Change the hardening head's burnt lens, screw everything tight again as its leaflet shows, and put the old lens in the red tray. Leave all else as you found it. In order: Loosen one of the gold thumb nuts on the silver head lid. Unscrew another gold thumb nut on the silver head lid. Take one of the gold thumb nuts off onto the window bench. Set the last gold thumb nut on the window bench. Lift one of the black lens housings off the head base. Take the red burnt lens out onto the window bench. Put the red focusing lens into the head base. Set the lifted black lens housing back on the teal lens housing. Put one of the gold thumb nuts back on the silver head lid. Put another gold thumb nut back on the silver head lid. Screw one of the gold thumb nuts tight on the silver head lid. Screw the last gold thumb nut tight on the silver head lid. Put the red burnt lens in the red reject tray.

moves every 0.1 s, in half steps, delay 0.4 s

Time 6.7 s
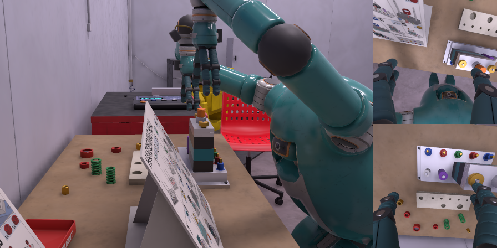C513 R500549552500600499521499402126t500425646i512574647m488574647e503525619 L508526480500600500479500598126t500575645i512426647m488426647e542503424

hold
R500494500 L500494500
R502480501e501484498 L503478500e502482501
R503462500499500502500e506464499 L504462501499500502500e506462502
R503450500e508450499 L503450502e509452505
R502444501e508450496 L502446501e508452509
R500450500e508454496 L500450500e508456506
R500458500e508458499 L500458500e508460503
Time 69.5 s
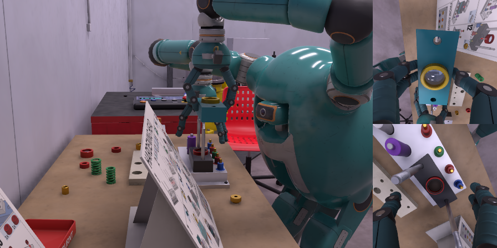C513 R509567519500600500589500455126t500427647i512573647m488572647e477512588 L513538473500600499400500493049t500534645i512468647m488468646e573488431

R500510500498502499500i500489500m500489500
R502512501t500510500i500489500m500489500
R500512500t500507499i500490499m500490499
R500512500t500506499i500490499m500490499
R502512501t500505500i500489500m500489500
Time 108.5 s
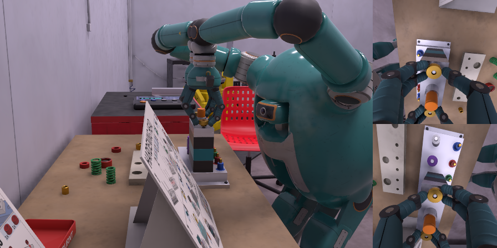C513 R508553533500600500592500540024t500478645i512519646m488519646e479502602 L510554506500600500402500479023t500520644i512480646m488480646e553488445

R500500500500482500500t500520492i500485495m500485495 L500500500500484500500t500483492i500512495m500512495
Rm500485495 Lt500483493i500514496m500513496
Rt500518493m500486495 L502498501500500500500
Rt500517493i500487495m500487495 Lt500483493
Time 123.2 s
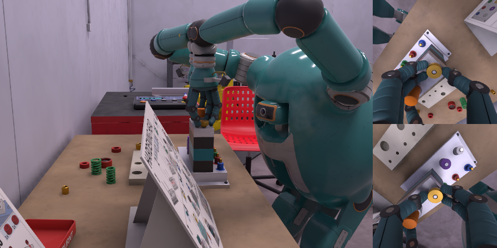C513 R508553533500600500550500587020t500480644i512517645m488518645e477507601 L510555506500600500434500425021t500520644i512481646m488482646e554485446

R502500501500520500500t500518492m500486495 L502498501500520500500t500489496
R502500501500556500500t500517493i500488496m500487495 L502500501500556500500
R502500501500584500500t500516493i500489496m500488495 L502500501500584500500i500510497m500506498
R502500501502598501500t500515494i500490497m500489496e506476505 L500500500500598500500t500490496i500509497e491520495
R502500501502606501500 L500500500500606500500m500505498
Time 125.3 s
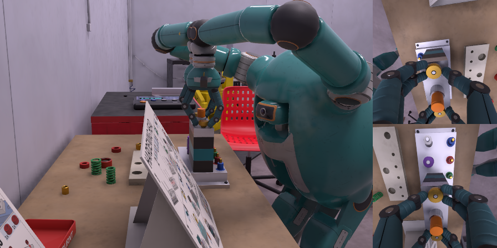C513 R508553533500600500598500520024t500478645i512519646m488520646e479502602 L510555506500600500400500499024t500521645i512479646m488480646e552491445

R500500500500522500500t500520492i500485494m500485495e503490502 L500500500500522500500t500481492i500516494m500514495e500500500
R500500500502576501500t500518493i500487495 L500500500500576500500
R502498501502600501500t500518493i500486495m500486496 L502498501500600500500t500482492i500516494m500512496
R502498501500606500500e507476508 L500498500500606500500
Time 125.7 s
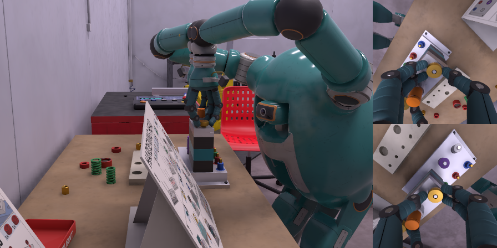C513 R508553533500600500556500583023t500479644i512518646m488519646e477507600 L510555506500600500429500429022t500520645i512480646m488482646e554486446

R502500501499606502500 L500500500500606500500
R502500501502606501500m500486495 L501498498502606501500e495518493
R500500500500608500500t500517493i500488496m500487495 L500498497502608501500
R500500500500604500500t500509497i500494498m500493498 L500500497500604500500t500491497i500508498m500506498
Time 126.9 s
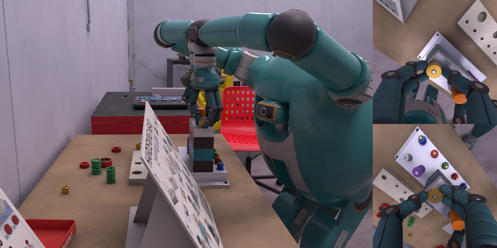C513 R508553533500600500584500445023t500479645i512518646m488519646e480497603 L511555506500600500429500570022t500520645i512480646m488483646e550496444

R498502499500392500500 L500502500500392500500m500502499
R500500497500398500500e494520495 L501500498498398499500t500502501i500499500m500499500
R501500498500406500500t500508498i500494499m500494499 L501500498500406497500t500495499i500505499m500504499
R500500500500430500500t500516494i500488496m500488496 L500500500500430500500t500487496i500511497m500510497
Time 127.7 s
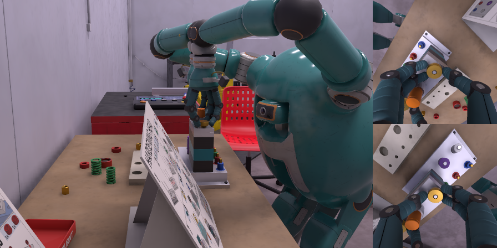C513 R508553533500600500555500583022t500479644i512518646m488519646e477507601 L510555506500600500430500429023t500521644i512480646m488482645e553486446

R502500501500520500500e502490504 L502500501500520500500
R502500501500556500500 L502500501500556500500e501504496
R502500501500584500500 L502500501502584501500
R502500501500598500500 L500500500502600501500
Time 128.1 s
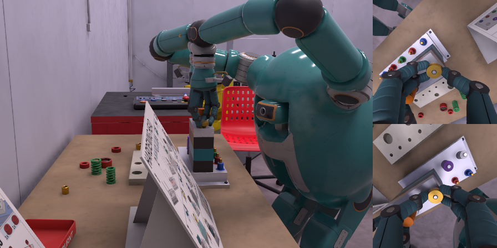C513 R508554533500600500543500590018t500481644i512515645m488517646e477508600 L510555506500600500440500420018t500519644i512482645m488485645e554485446

R500500500500604500500e506476505 L501500498500606500500
R500500500500608500500i500489496m500487495 L501500498499608502500
R500500500500608500500 L500500497499608502500e494518495
R500500500500610500500t500517493 L498500499500608500500t500483493m500510496
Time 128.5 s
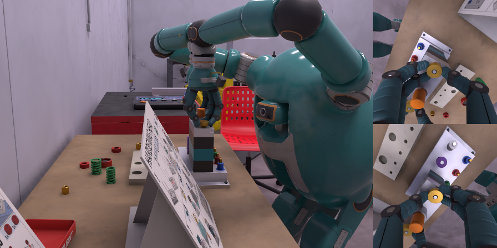C513 R508554533500600500579500561018t500481644i512515645m488517646e478505601 L510555506500600501411500455017t500519644i512482645m488486645e553487446

R501500498502604501500t500508497i500494498m500493498e508476503 L498500499500602500500t500491497i500507498m500505498
R501500498503594500500t500499500i500499500m500499500 L497500498502594501500t500501500i500501500m500501500
R500500500500550500500t500498500i500501500m500501500 Lt500502500i500499500m500499500
R498500499498478499500i500502500m500502500 L497500498500478500500i500499500m500499500
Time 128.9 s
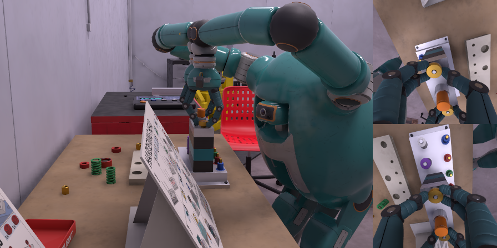C513 R508554533500600500599500484018t500482644i512515645m488517646e479501603 L510555506500600500406500535017t500519644i512482646m488486645e551492444

R497500500500424500500e494514498 L496500499500424500500e508480503
R498500499500400500500 L496500499499400502500
R500500497500394500500e493520492 L500500500499392502500m500502499
R500502500500392500500t500501500i500499499 L500502500500392500500
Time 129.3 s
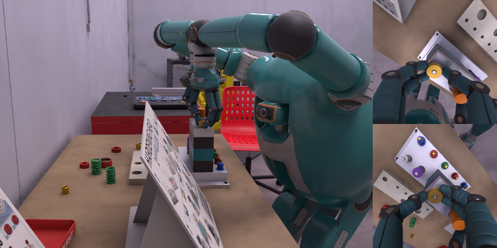C513 R509553533500600500580500440022t500479645i512516646m488518646e480497603 L511555506501600500434500575022t500521645i512480646m488484646e550497443

R500500500498392499500e495520493 L500500500501392498500m500503499
R500500500498392499500 L500500500501392498500m500503499e508476509
R500500500500398500500i500500501m500499500 L501500498498398499500t500498500i500502500m500501500
R501500498500406500500t500510497i500494499m500492498 L500498500498406499500t500490497i500508498m500507498
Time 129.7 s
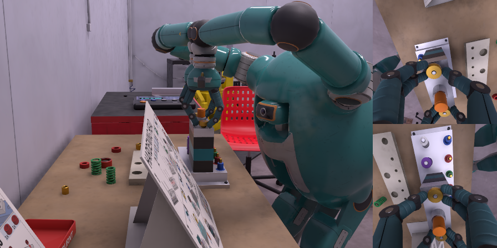C513 R508553533500600500599500510023t500479644i512518646m488519646e479501602 L510555506500600500400500509023t500521644i512480646m488482646e551492444

Rt500517493i500488496m500487495 Lt500483494i500514496m500512496
R500500500500522500500t500519492i500486495m500486495 L500500500500522500500i500512496
R502500501502576501500t500519493i500486495m500485495e505476507 L502500501502576501500t500487496i500510497m500509498
R502500501502600501500t500518493 L502500501502600501500e496516492
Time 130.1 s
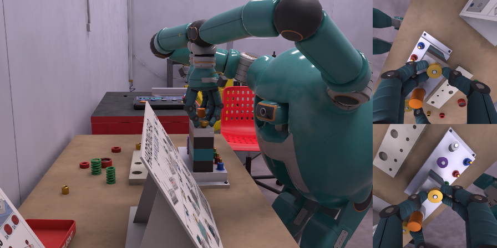C513 R508554533500600500562500578023t500479645i512518646m488519646e478506601 L510555506500600500423500436022t500521644i512480646m488483646e553487446

R502500501500608500500 L501500498500608500500m500507498
R500500500500608500500i500488496 L500500500499608502500t500486495i500511497m500509497
R500500500500606500500 L500500500500606500500
R500500500502608501500t500517493i500489496m500487495 L500500497500608500500t500489496i500510497m500508497
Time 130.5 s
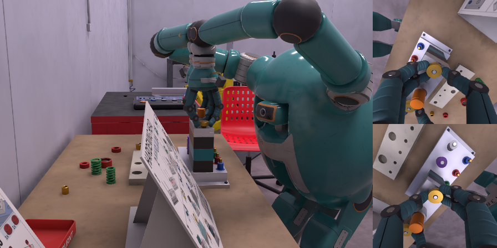C513 R508554533500600500579500561018t500481644i512515645m488517645e478505601 L510555506500600501411501455018t500519644i512482646m488485645e553488445

R500500500502604501500t500509497i500494498m500493498e508476503 L500500497502604501500t500495498i500505498m500504498e497516495
R500500500500596500500t500499500i500499500m500499500 L498500499502596501500t500499500i500500499m500501500
R500500500500550500500t500498500i500501500m500501500 L498500499500550500500t500501500i500498500m500499500
R498500499500476500500i500502500m500502500 L497500498500476500500t500502500i500497500m500497500
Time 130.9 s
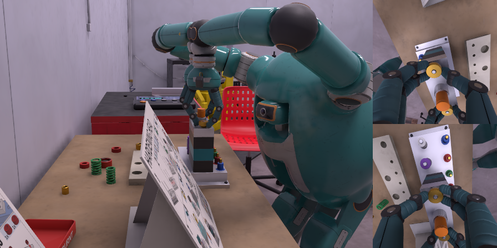C513 R508554533500600500599500484018t500481644i512515645m488517646e479501603 L510555506501600500406501535018t500518645i512481646m488485646e551493444

R498502499500424500500e494514498 L497500498499422502500m500498500
R498502499500402500500 L498500499499400502500i500499500
R500500500500394500500 L500500500500394500500
R500500500500392500500i500499499e494518495 L500502500501392498500
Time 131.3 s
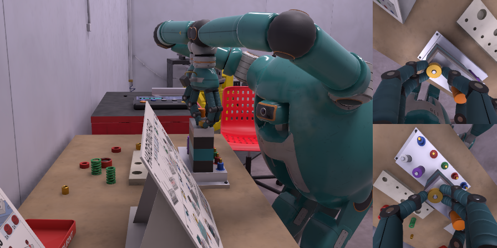C513 R508554533500600500580500440022t500479645i512517646m488519646e480497603 L511555506501600500434501575022t500520645i512480646m488483646e550496443

R498500499498392499500 L499500502500392500500m500499500e508474509
R501498498498392499500 L500500500498394499500
R501500498500396500500t500499501i500502501 L500500500498398499500m500501500
R500502500500404500500t500506498i500496499m500494498 L501502498500404500500t500495499i500504499m500505499
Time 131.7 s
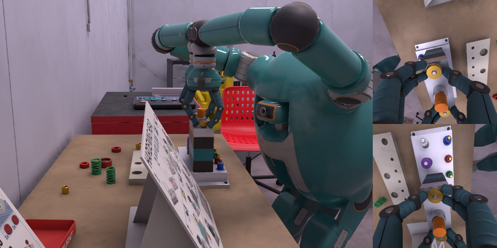C513 R508554533500600500599500510024t500479644i512518646m488520646e479502602 L510555506500600500400500509024t500521645i512478646m488481646e551492444

R500500500500432500500t500515495i500490497m500488496 L501500498500430500500t500488496i500510497m500510497
R500500500500468500500t500520492i500485495m500485495 L500498500500468500500t500481492i500515495m500515494
Ri500488496 Lt500481492
Rt500516494i500490497 Lt500481492i500514496m500515495
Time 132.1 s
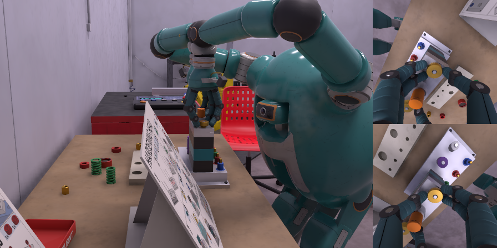C513 R508554533500600500562500578024t500478645i512519646m488520646e478506601 L510555506500600500423500436024t500521645i512478646m488481646e553487446

Rt500512496i500493498m500489497 L502498501
hold
Lt500483493i500512496m500513495
Ri500493498m500490497 Lt500484494i500511496m500512496
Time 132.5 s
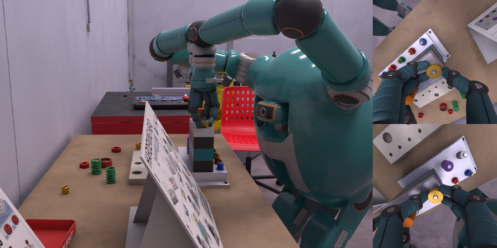C513 R508554533500600500543500590018t500481644i512515645m488518646e477509600 L510555506500600500440500420017t500518644i512482646m488484646e554486446

Lt500485494i500510496m500511496
Rt500511496i500494498m500491497 L503498500t500486495i500509497m500510497
Rt500510496 Lt500487495i500508497m500509497
Ri500495498 Lt500488496
R502500501500506500500m500492497 L502498501500506500500t500489496i500506498m500508497
R502500501500538500500t500509497e502486504 L502498501500536500500e500500500
R502500501500572500500 L502500501500572500500t500489496m500507497
R502500501500592500500t500510496m500491497 L502498501500594500500i500506498
R500500500502604501500e505478507 L502498501500604500500t500490496m500506498
R500500500502606501500 L500500500500606500500
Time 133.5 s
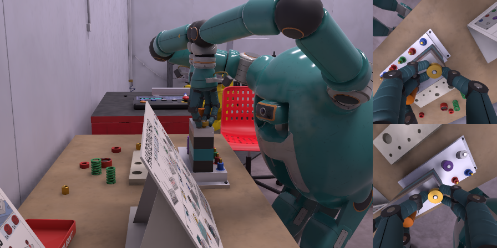C513 R508554533500600500545500590019t500481645i512515645m488518646e477508600 L510555506500600500439500421018t500519645i512483646m488484646e554486446

R500500500500608500500t500512496i500493498m500490497 L500500500500606500500t500489496m500507498
R500500500500608500500t500511496e508476506 L500500500502608501500e495520493
R500500500502606501500t500509497i500494499m500492498 L501498498502606501500t500492497i500505498m500506498
R501500498502600501500t500503499i500498499m500497499 L501498498500600500500t500498499i500502499m500502499
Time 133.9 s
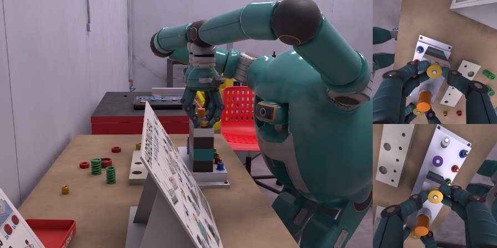C513 R508554533500600500590500544019t500481645i512516645m488518646e478504602 L510555506500600500403500475019t500519645i512482646m488484646e552489445

R501500498500580500500t500499500i500501500m500501500 L500500500500580500500t500501500i500499500m500499500
R500500500500514500500t500498500i500502500m500502500e503492502 L498500499500514500500t500502500i500498500m500498500
R498500499500446500500 L498500499500446500500t500502500i500498500m500498500e507484501
R498500499500410500500 L498500499500410500500
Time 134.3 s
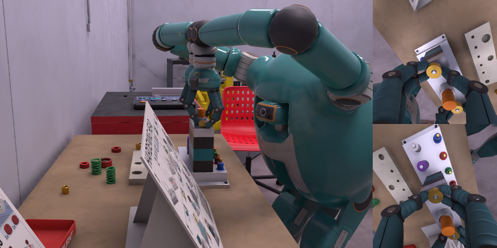C513 R508554533500600500593500464019t500481645i512516646m488518646e480499603 L511555506500600500415500553019t500519645i512482646m488484646e551494443

R498500499498396499500 L500500500500396500500
R500502500498392499500 L500502500498392499500
R500500500500392500500i500500499 L500498500498392499500m500498500e508474509
R500500500500392500500t500501500e495518493 L500500500500392500500
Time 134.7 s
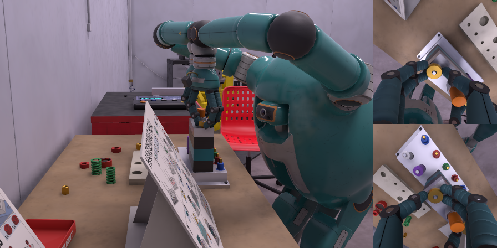C513 R508554533500600500588500452024t500478645i512518646m488520646e480498603 L511555506500600500423500564023t500521645i512480646m488481646e550495443

R501500498500394500500t500503501i500499501m500498501 L500500500500394500500t500497500i500503500m500502500
R501500498500402500500t500503499i500499500m500498499 L501500498500402500500t500498500i500501500
R500502500500420500500t500511496i500493498m500492497 L501500498500420500500t500491498i500506499m500508498
R500500500500484500500t500518492i500487495m500486495e500496503 L500500500500486500500t500485494i500510497m500512496
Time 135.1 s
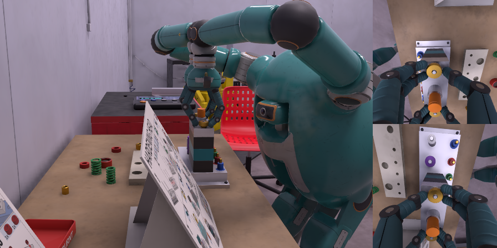C513 R508554533500600500595500531024t500478645i512518646m488520646e478504602 L510555506500600500401500489025t500522645i512479646m488481647e552490445

R502498501500554500500t500513495i500492497m500491497 L502500501500554500500t500481491i500514495m500515494
R502498501500592500500i500492498m500490497 L502498501500590500500t500483493i500512496m500513495e494516495
R502498501500604500500 L502498501500604500500t500483493i500512496m500513495
R502498501500606500500 L502498501500608500500
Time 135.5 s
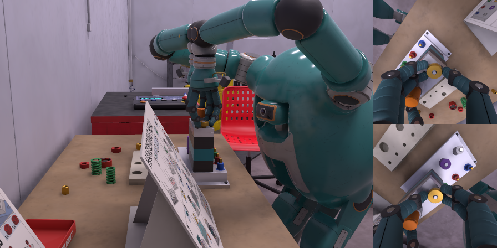C513 R508554533500600500552500586021t500480645i512517645m488518646e477508600 L510555506500600500433500426021t500520645i512481646m488482646e554486446

R502498501502608501500t500514495m500489497e508476506 L502498501500608500500t500484494m500512496e493520492
R501498498502608501500t500515494i500491497m500488496 L500498500502608501500i500511496
R501500498499606502500t500512496i500493498m500490497 L500498500502606501500t500488496i500508497m500509497
R500500500499600502500t500504499i500497499m500497499e508478506 L500498500500600500500t500496499i500503499m500503499e497514495
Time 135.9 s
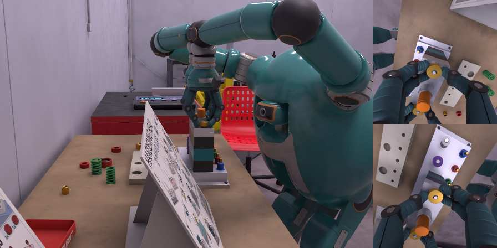C513 R508554533500600500590500544019t500481644i512516645m488518646e478504602 L510555506500600500403500475018t500518644i512483646m488484646e552490445

R500498500500580500500t500499500i500501500m500501500 L500498500500580500500t500501500i500499500m500499500
R500500500500514500500t500498500i500502500m500502500 L500500500500514500500t500502500i500498500m500498500
R498500499500446500500 L498500499500446500500
R498500499500410500500e495516493 L498500499500410500500t500501499
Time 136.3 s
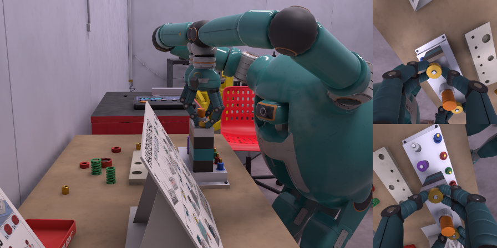C513 R508554533500600500594500465019t500481645i512516645m488518646e479500603 L510555506500600500415500553018t500518645i512482646m488484646e550495443

R500500500500396500500 L500500500500396500500
R500500500500394500500 L500500500500392500500m500501499
R500500500500394500500e495518493 L500500500498394499500t500499500e511472506
R498500499500392500500 L501500498498392499500t500499500
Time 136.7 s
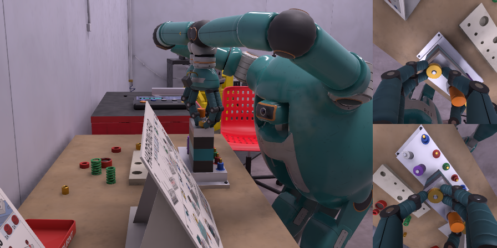C513 R508554533500600500588500453023t500479645i512518646m488520646e480499603 L510555506500600500423500564023t500521645i512480646m488481646e550495443

R501500498500394500500t500503501i500499501m500497501 L500500500500394500500t500498501i500502501m500501501
R501502498501402498500t500503500i500498500m500498500e494520495 L501500498500402500500t500498500i500502500m500502500
R500500500501414498500t500511496i500492497m500492497 L501500498500414500500t500490497i500508498m500508498
R500500500500448500500t500518492i500486495m500486495 L502500501500448500500t500482492i500513495m500513495
